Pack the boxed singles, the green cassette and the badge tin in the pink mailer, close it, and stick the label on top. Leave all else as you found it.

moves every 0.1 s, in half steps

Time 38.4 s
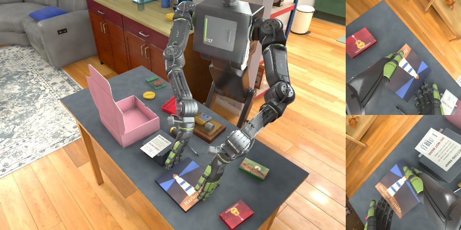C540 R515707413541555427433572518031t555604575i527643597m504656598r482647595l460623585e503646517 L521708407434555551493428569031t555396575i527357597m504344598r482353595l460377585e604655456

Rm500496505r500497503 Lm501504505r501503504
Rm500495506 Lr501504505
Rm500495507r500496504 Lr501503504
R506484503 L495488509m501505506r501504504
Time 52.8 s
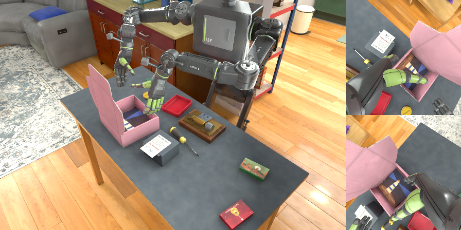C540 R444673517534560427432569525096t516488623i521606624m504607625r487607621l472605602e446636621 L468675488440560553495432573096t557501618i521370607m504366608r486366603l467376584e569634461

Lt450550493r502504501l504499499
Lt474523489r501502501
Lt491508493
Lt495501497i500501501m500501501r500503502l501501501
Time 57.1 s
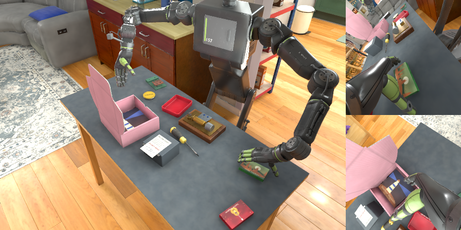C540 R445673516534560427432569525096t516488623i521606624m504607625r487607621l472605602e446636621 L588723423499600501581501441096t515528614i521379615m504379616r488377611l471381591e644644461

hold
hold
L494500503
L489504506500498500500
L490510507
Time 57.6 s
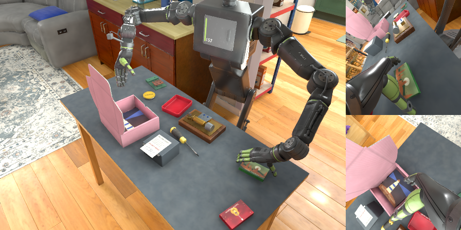C540 R445673516534560427432569525096t516488623i521606624m504607625r487607621l472605602e446636621 L587724424499600501581501442096t515528614i521379615m504379616r488377611l471381591e644644461

L495512506
L497508503
hold
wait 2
Lt501495503i500506504m500505504r500505504l500504504
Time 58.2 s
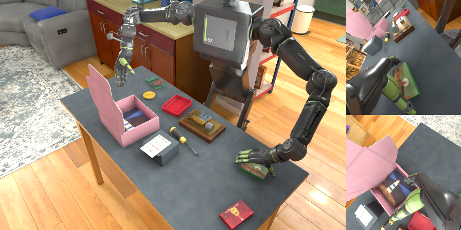C540 R445673516534560427432569525096t516488623i521606624m504607625r487607621l472605602e446636621 L586725424499600501581501442096t515528614i521379615m504379616r488377611l471381591e643645461

L500496500501500501500
Li500506504m500505503r500505504l500504504
L500496503t500498501i500506503m500506503r500506504l501505504
Lt500498501i500506503m500505503r500506503l500505504
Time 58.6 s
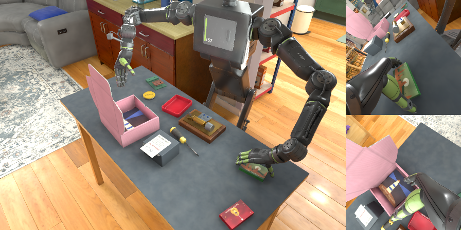C540 R445673516534560427432569525096t516488623i521606624m504607625r487607621l472605602e446636621 L586725424499600501581502442096t515523617i521385619m504384620r488383616l471386595e643646461

Lt500498501i500505503m500504503r500506503l500505504
Lt500496502m500504503r500505503l500504503
Lt500496502i500504503m500505503r500504503l500506504
Li501500500m500506502r500505502l500507504
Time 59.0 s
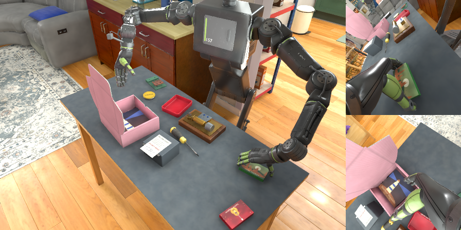C540 R445673516534560427432569525096t516488623i521606624m504607625r487607621l472605602e446636621 L586725424499600501581502442096t515520619i521390622m504390624r488390620l472392600e643645461

Lt500496503m500506501r500506501
Lt500496503i500498499m500505501r500506500l500502501
Lt500494502m500506500r500505500l500499500
Lt500493502i500504502m500502501r500501500l500501501
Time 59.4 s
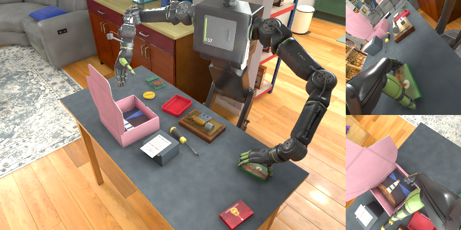C540 R445673516534560427432569525096t516488623i521606624m504607625r487607621l472605602e446636621 L586725424499600501581502442096t515517621i521390622m504396625r488396621l472398603e643645461

Lt500486504i500508503m500503501r500503501
Lt499480504i500511503m500506501r500504501
Lt499480504m500508501
Li500507502r500505501
Lm500509501
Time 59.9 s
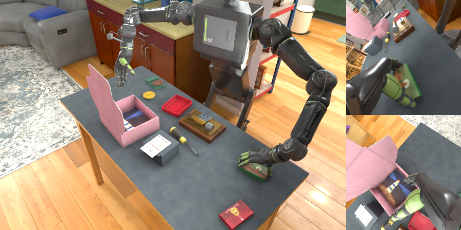C540 R445673516534560427432569525096t516488623i521606624m504607625r487607621l472605602e446636621 L586725424499600501581502442096t516514622i521394624m504395625r487395621l472399604e643645461

Lr501506502
Lt498482503i500508502
hold
L499498501
L500488503
L500476503t497483503i500509503m501510501r501505501
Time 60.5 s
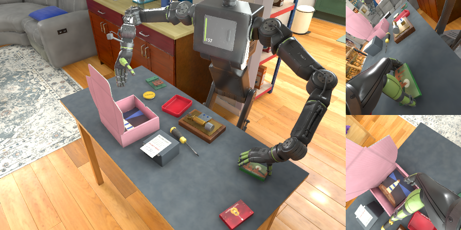C540 R445673516534560428432569525096t516488623i521606624m504607625r487607621l472605602e446636621 L586724424499600501581502442096t516513623i521394623m504394625r488394621l472399604e643645461

L501460501
L501446501
L501434501t496484503
L501426501
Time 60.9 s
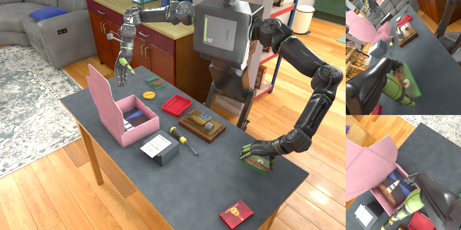C540 R445673516534560427432569525096t516488623i521606624m504607625r487607621l472605602e446636621 L586712424499600501581502442096t515513622i521394624m504395625r488394621l472399604e647641462

L503426503500502500500
L501430501
L499446501
L500464503
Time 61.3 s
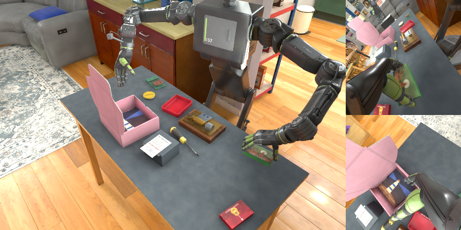C540 R445673516534560427432569525096t516488623i521606624m504607625r487607621l472605602e446636621 L586700424499600501581502441096t514514622i521394624m504395625r488394621l472399604e650636462

L500482503
hold
hold
L501498501t499484503r500506502 B500500499
B499496490
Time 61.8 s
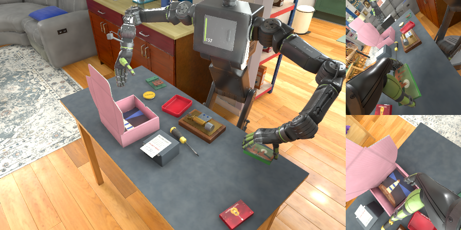C540 R445673517533560427432568525096t516488623i521606624m504607625r487607621l472605602e446636621 L586698424499600501581502441096t515514622i521394624m504395625r488395622l472399604e650635462

B498489474
B497482456
B497477444
B496474437
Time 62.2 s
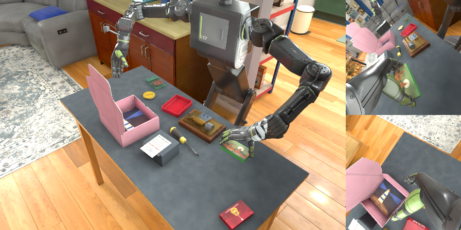C540 R435673536525560424435568533096t516488623i521606624m504607625r487607621l472605602e449636640 L565698428499600502573502432096t515514622i521394624m504395625r488395622l472399604e633635459

B495474438
B496477445
B497482457
B498490475
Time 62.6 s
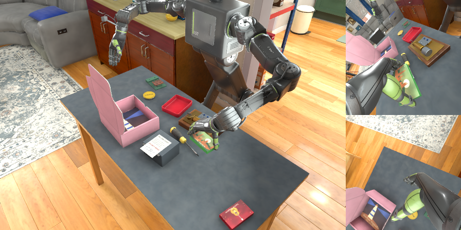C540 R423674569511560421442569543096t516488623i521606624m504607625r487607621l472605602e455636667 L532697440499600501560501420096t515514622i521394624m504395625r488395622l472399604e606635457

hold
hold
hold
hold
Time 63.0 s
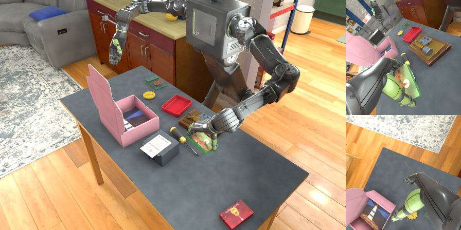C540 R424673568511560421442568544096t516488623i521606624m504607625r487607621l472605602e456636668 L532698439499600502560502420096t515514622i521394624m504395625r488395622l472399604e604636457

hold
hold
hold
hold
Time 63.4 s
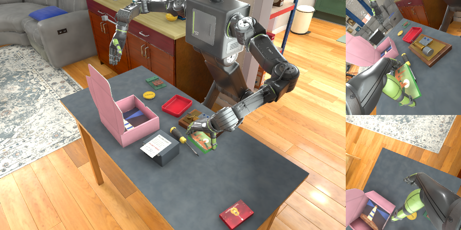C540 R424673569511560421442569544096t516488623i521606624m504607625r487607621l472605602e456636669 L532698439499600502560502420096t515514622i521394624m504395625r488395622l472399604e604635457

hold
L486498512500494500500
L468496525500488500500
L445496542499480499500
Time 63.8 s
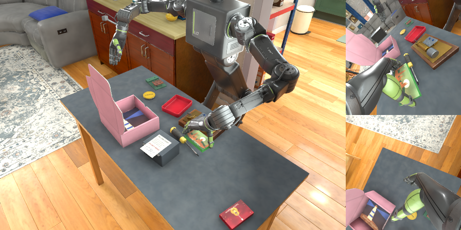C540 R424673569511560421442568544096t516488623i521606624m504607625r487607621l472605602e456636669 L527698442499600501565501424096t515514622i521394624m504395625r488395622l472399604e604636457

L428494554499474499500t498486503i499509503r501505501
L416494561500468500500
L416496561500464500500
L415496563499460499500e463502493
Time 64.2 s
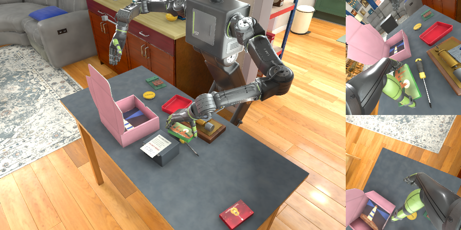C540 R424673569511560421442569544096t516488623i521606624m504607625r487607621l472605602e456636669 L509698455500600501582500442096t515515622i521395624m504396626r488395622l472399604e600638456

L415496563497460500500e460498493
L413494561499458501500
L413496561500456500500
L412496563500454500500
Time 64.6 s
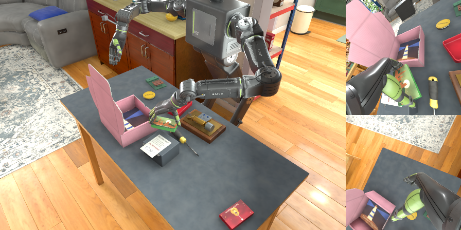C540 R424673569511560421442569544096t516488623i521606624m504607625r487607621l472605602e456636669 L492697467500600500594500466096t515515622i521395624m504396626r488395622l472399604e589638455

L415498563500454500500
L415498563499452501500
L413498561499450501500
L413498561499450501500
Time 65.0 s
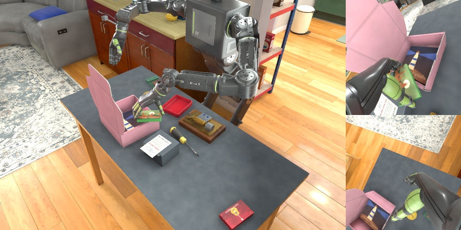C540 R424673569511560421442569544096t516488623i521606624m504607625r487607621l472605602e456636669 L470697482500600500600500505096t515515622i521395624m504396626r488395622l472399604e570642457

L414500560501450501500
L416500561500450503500
L416500561499452501500e388516559
L415500563499454501500e385506571
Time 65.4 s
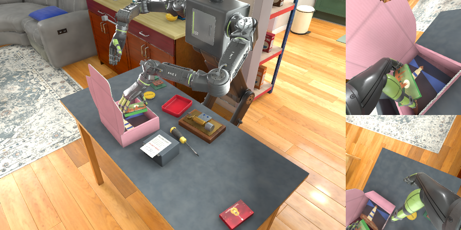C540 R423674569511560421442569544096t516488623i521606624m504607625r487607621l472605602e456636669 L451697496500600500592500540096t515515622i521395624m504396626r488395622l472399604e546647467

L420504560499458501500
L434522551499464501500
L452544537499474501500
L474562519500486500500
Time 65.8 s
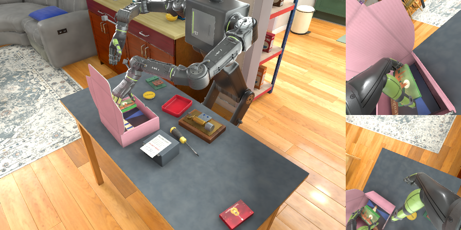C540 R423674570511560421442569544096t516488623i521606624m504607625r487607621l472605602e456636669 L437704506499600499580501560096t515515622i521395624m504396626r488395622l472399604e528650484

L494570503
L504564498
L504550498
L503536500499500501500t500485503m500508500r500505501
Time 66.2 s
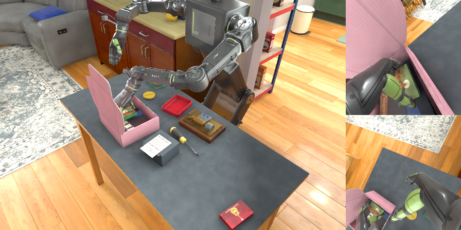C540 R424673569511560421442569544096t516488623i521606624m504607625r487607621l472605602e456636668 L437717506499600499580501560096t515515622i521395624m504396626r488395622l472399604e527656489

L503528500e497506509
L503514500
hold
hold
hold
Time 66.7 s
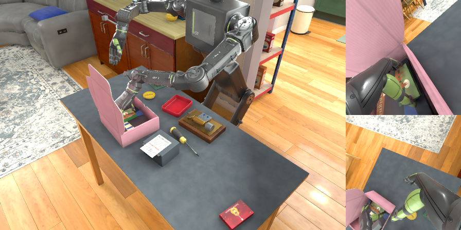C540 R424673569511560421442569544096t516488623i521606624m504607625r487607621l472605602e456636668 L437720506499600499580502560096t516514622i521394624m504396625r487396622l472399604e527657489

L501498499500500500500t497485503i500509502r501505501
hold
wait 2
Lt497487503i500507502m501507501
Lt499494502i500503501m500503500r500502501
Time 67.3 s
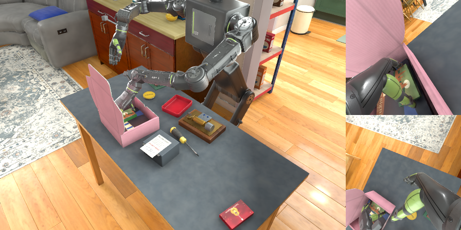C540 R423673569511560421442569544096t516488623i521606624m504607625r487607621l472605602e456636668 L437719506498600499580502560096t515516622i521395624m504396626r488396622l472399604e527657489

L504502498501500499500t501500500i500499500m500499500r500499500
L506502500t501501500i500497499m500497500r500497499l500498499
Lt500502499i500494497m500495498r500495498l500496498
Lt500507496i500489494m500489494r500491495l501492495
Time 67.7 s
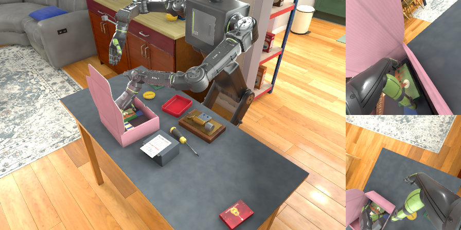C540 R423673569511560421442569544096t516488623i521606624m504607625r487607621l472605602e456636668 L437720506498600499580502560096t516519621i521392623m504392624r487392621l472397603e527657489

Lt499507496i500488493m500492496
Lt499503498i500491494
Lt501499500i501498498r500498499l499496497
Li501500499
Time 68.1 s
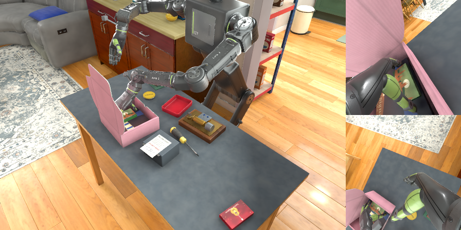C540 R423673569511560421442569544096t516488623i521606624m504607625r487607621l472605602e456636668 L437720506499600499580501561096t516523618i521387621m503385621r487386617l472390599e527657489

Lt501498500i501500499
L503486500t499498500i500498498
L503468500i500497498
L501444499i500496497
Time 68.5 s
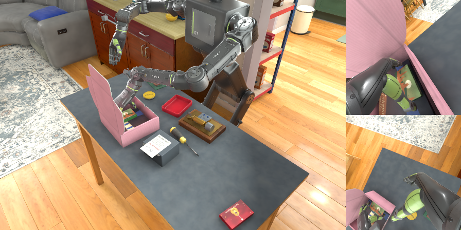C540 R423673569511560421442569544096t516488623i521606624m504607625r487607621l472605602e456636668 L437716506499600499580502561096t516520618i521390622m503385621r487385617l472390598e527656488

L503424500501500499500i500496497
L510416510i500496497
L521422525500502500500i500496497e495466485
L534446548499504501500i500496497e498480490
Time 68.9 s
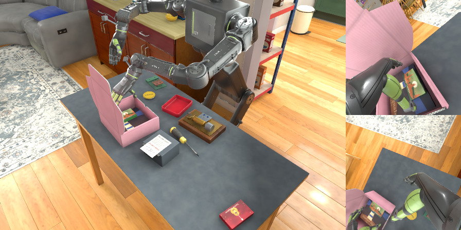C540 R423673569511560421442569544096t516488623i521606624m504607625r487607621l472605602e456636669 L439699510498600499580502560096t515520618i521390622m503385621r487385617l472390598e527650484

L546480570500506500500i500496497e499500501
L554500583500506500500
L554502586499506501500
L556504587500506500500i501496497
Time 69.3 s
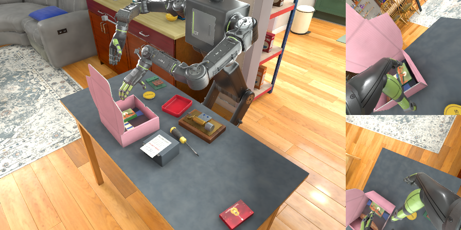C540 R423673569511560421442569544096t516488623i521606624m504607625r487607621l472605602e456636669 L451699528498600499583503556096t515520618i521390622m504385621r487385617l472390598e527652486

L556506587499506499500i501496497e487516526
L553512584499506499500i500496497e486516530
L551518583501508499500i500496497e487522534
L548532577501510499500i500496497
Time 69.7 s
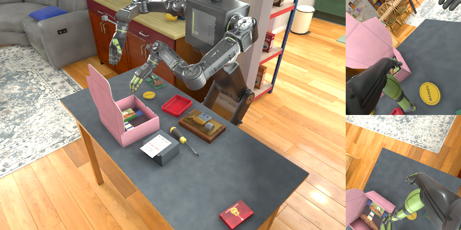C540 R423673569511560421442569544096t516488623i521606624m504607625r487607621l472605602e456636668 L462702546498600499586502552096t515520618i521389622m504385621r487385617l472390598e525656492

L541548568500510497500i500496497
L527562547501508499500i500496497e510546534
L514570521501504499500i500496497e526560527
L507562504i501496497e533560523
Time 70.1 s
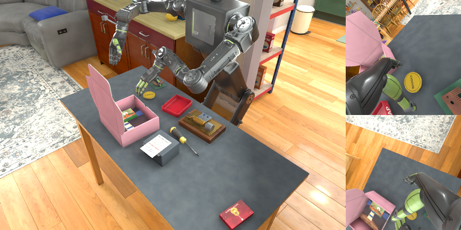C540 R423673569511560421442569544096t516488623i521606624m504607625r487607621l472605602e456636668 L466716555500600499588501548096t515520618i520389622m504385621r487385617l472390598e527666499

L503546500i501496497e525542517
L501526499i500496497
Li500496497
Li500497497
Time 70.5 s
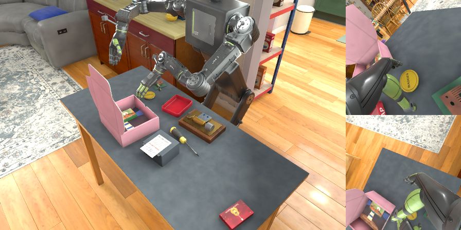C540 R423673569511560421442569544096t516488623i521606624m504607625r487607621l472605602e456636668 L466721555499600500588501548096t515520618i521389622m504385621r487385617l472389598e530672501

Li500497497
Li500496497
Li500496497
hold
L504498498i501496497
Li501496497
Li501496497
Li500496497
Li500496497
Li500492496
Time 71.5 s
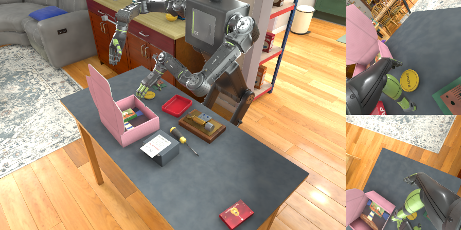C540 R423673569511560421442569544096t516488623i521606624m504607625r487607621l472605602e456636668 L467721554499600500588501548096t515520618i521389622m504385621r487385617l472389598e531672500

Lt500499501i500496498m500501500
Lt500496503i500501501m500503502r500502501
Lt500493504i500506503m500506503r500504503l500502501
Lt500492504i500506503m500507504r500506504l500504503
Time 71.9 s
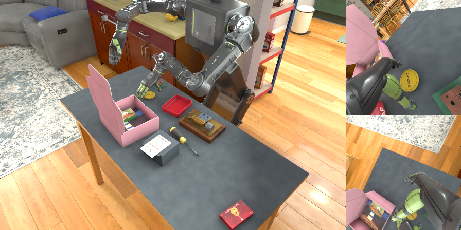C540 R423673569511560421442569544096t516488623i521606624m504607625r487607621l472605602e456636668 L467721554499600500588501548096t515517621i521389622m504388623r487387618l472391599e531672500

Lt500495502r500506503l500505503
Lt500498501r500504502
Ll500501501
hold
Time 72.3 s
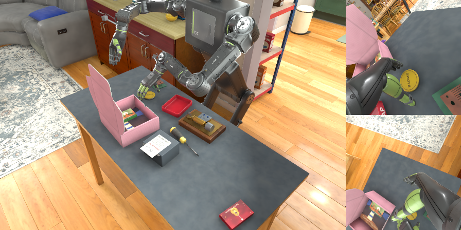C540 R423673569511560421442569544096t516488623i521606624m504607625r487607621l472605602e456636668 L467721554499600500588501548096t515512623i521394624m504393625r487393621l472395602e531672500

Ll500501501
L501500501t500495501i500509501m500505500r500505500l500504502
L500504511e501510514
L501512517t500492501i500507501m500505500r500505500e504518523
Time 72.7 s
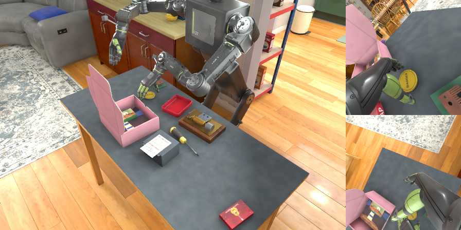C540 R423674569511560421442569544096t516488623i521606624m504607625r487607621l472605602e456636668 L466722556499600500588501548092t515508624i521403625m504398625r488398622l472399604e531673502

L500518511499502501500t500493500i500506500m500505500r500505500e508520521
L502518504t500494500i500506500m500505500r500505500e510518512
Lt500495500i500505500m500505500r500505500
Lt500494500i500505500m500505500r500505500l500496498
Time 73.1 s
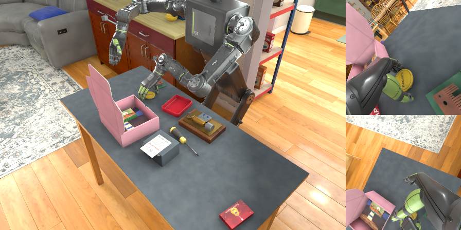C540 R423673569511560421442569544096t516488623i521606624m504607625r487607621l472605602e456637668 L466724557499600499588501547080t515501624i521409625m504403625r488403622l472399604e532676504

L503500500t500493500i500505500m500505500r500505500
Lt500493500i500505500m500505500r500505500
Lt500493500i500505500m500505500r500505500
Lt500493500i500505500m500505500r500505500
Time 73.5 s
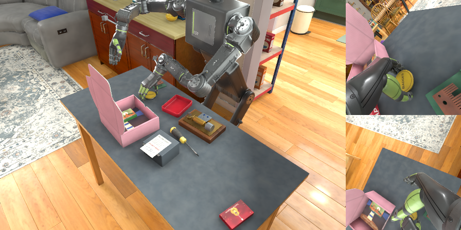C540 R423673569511560421442569544096t516488623i521606624m504607625r487607621l472605602e456637668 L466724557499600499588501547068t515496624i521415625m504410625r488411622l472395602e532676504

Li500505500m500505500r500505500
Lt500499500i501500500m500505500r500505500
Lm500505500r500505500
Lm500505500r500505500
